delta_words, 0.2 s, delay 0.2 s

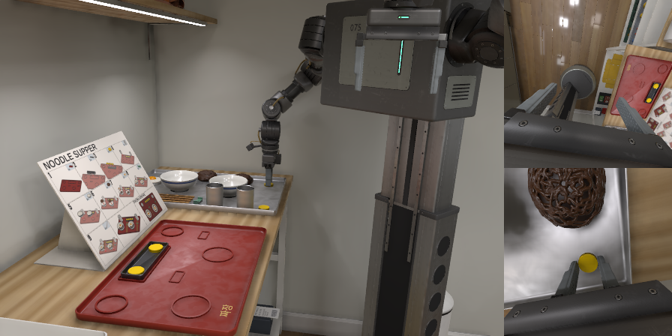R 78 501 1628, 0 100 0, 16 0 99, 35. L 244 50 732, 0 100 0, -97 0 23, 110. Base. Camera 1324, 1 26 96, 100 -2 0

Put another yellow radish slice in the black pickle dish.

R left 1 up 8 close 2 L right 0 B500500500
